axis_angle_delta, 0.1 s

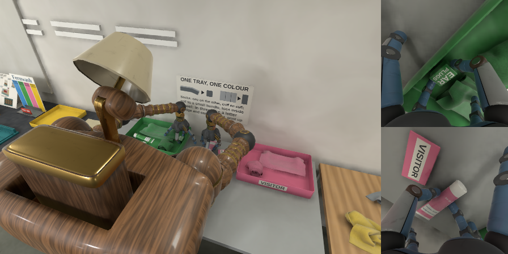R 843 -96 822, 2 0 -100, 1 100 0, 35, tips 0 -27 179, 145 0 159, 0 28 180, -142 0 161. L 850 140 828, -1 1 -100, -100 0 1, 58, tips 0 33 179, 116 0 177, 0 -45 182, -129 0 171. Base. Camera -347 -383 1908, 75 28 -60, 34 -94 -1

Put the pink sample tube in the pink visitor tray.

right position: 0.0 0.0 0.0; gripper: 1.9; thumb: 0.0 0.2 -0.2; index: 0.0 0.0 0.1; middle: 0.0 -0.6 -0.4; ring: -0.2 0.0 -0.2
left position: 0.0 0.0 0.0; gripper: 6.1; thumb: 0.0 0.2 0.0; index: 0.0 0.0 0.0; middle: 0.0 -0.2 -0.1; ring: 0.1 0.0 0.0
base: 0.0 0.0 0.0
